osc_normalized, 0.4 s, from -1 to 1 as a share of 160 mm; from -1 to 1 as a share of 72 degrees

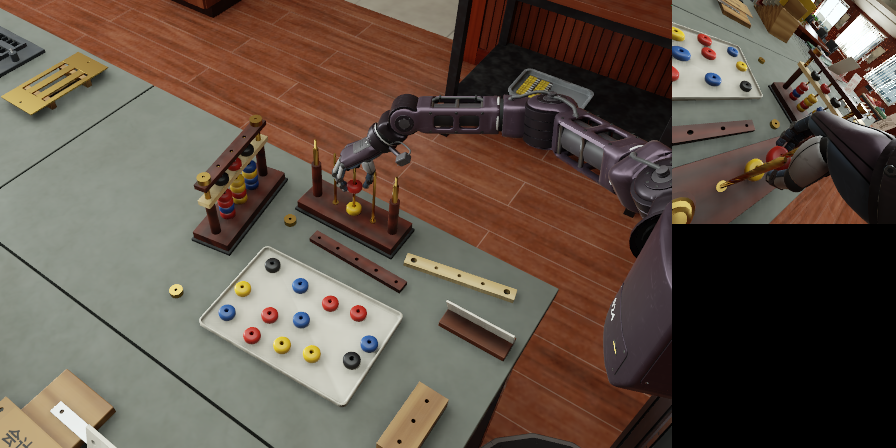R 577 -388 117, 0 0 -100, 97 25 0, 32, tips 12 18 105, 20 61 106, 5 63 106, -8 37 48, -18 35 43. Base. Camera 366 533 1061, 18 -64 -75, -97 -26 -1

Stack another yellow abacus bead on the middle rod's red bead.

[0.000, 0.000, 0.000, 0.000, 0.000, 0.000, 0.02, 0.000, -0.009, -0.001, -0.002, 0.011, 0.000, -0.001, 0.004, 0.000, 0.001, -0.021, 0.040, 0.005, -0.016, 0.026, 0.000, 0.000, 0.000]
